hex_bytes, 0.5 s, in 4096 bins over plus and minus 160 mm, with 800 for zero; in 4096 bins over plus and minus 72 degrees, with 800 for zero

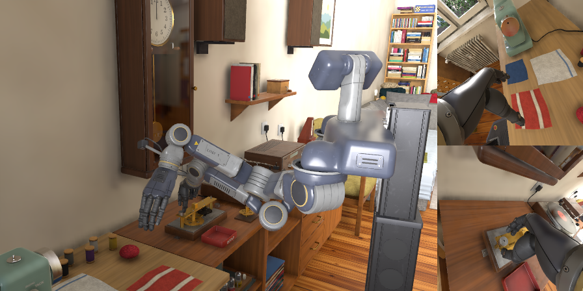R -126 585 1412, -13 99 3, -22 -6 97, 40, tips 15 20 124, 24 74 125, 6 75 125, -10 40 66, -21 39 59. L -180 461 1045, -7 99 14, 32 -11 94, 96, tips 15 12 123, 21 -106 124, 4 -106 125, -13 -107 122, -28 -104 102. Base. Camera 709, 0 24 97, 100 -2 0

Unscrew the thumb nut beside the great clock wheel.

81081B92D85C7527F6A977FE8308008007C88008007C6801800800800800800800800803800800800800000800800800800800800800800800800800800800800800800800800
